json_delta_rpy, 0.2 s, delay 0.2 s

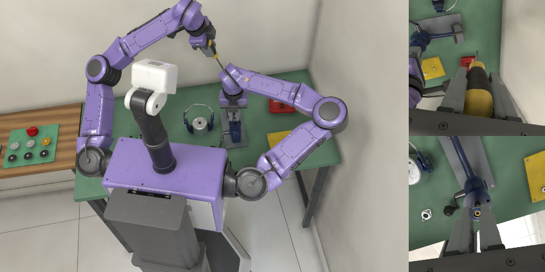R 390 -142 180, 1 0 -100, 13 -99 0, 13. L 500 -49 398, 29 -20 -94, 96 1 29, 30. Base. Camera -450 -303 1281, 55 19 -82, 20 -98 -9

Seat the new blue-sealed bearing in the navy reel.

{"right": {"position": {"x": 0.0, "y": 0.0, "z": -9.6}}, "left": {"grip": 0.00}}
